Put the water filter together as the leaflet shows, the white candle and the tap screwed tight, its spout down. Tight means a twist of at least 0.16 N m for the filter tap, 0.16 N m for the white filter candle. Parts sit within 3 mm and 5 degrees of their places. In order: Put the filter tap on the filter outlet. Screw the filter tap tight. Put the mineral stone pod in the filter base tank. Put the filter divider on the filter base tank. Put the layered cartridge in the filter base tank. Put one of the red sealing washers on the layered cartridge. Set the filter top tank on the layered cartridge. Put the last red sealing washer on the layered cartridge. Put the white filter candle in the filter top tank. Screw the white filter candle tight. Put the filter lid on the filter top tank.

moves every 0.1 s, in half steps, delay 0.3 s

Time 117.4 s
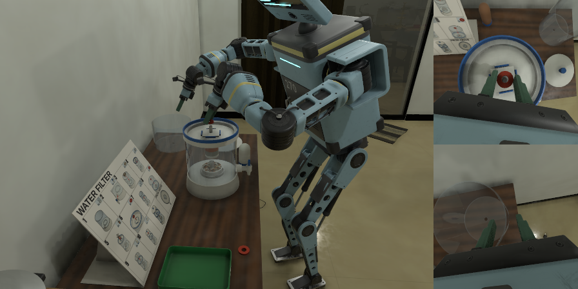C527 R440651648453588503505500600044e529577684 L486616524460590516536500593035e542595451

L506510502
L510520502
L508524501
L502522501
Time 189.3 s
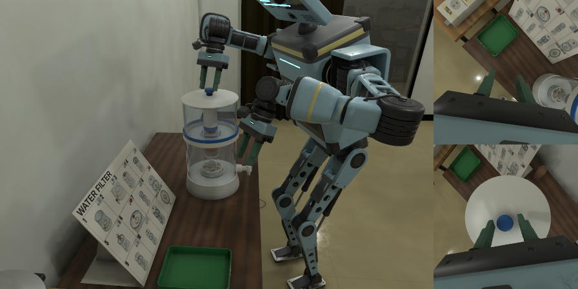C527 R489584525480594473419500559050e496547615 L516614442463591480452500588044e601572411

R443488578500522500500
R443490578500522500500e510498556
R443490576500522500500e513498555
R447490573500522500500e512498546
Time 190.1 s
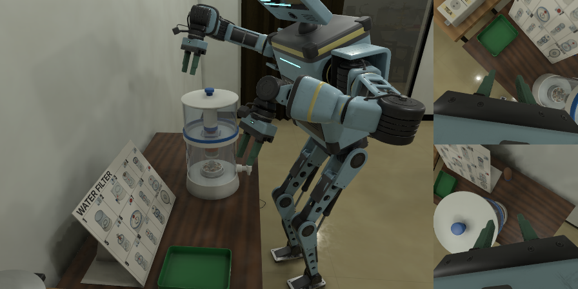C527 R467576554473594479440501580050e499546638 L516614442463591480452500588044e601572411

R500500500
hold
hold
hold
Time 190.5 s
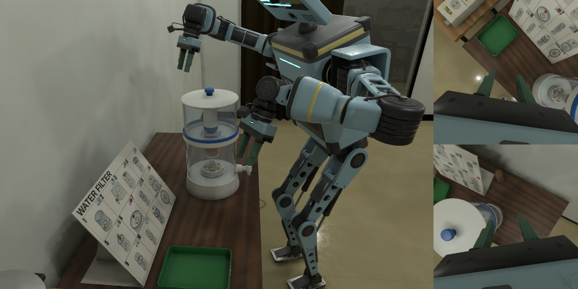C527 R462576561472594481444501583050e500547641 L516614442463591480452500588044e601572411

hold
hold
hold
hold
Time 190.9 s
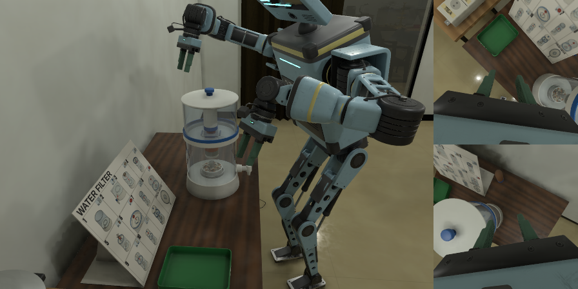C527 R462576560472594481445500583050e500547641 L516614442463591480452500588044e601572411

hold
hold
hold
hold
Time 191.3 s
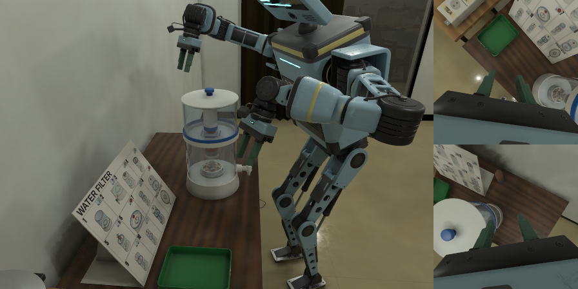C527 R462576560472594481445500583050e500547641 L516614442463591480452500588044e601572411

done
